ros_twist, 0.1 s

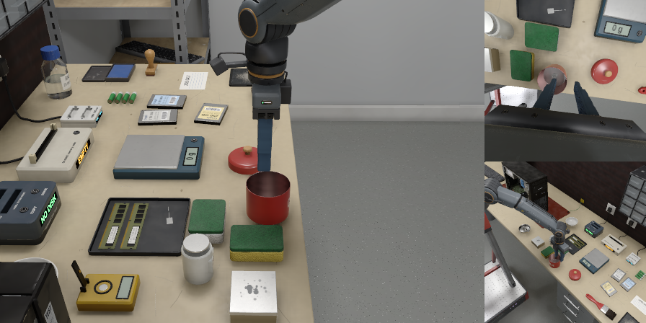R 555 426 108, 1 1 -100, 100 0 1, 46. Camera -253 445 639, 83 2 -56, 2 -100 -1

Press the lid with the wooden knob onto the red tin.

twist: {linear: {x: 0.205, y: 0.053, z: -0.006}, angular: {x: 0.00, y: 0.00, z: 0.00}}
gripper: {position: 0.046}
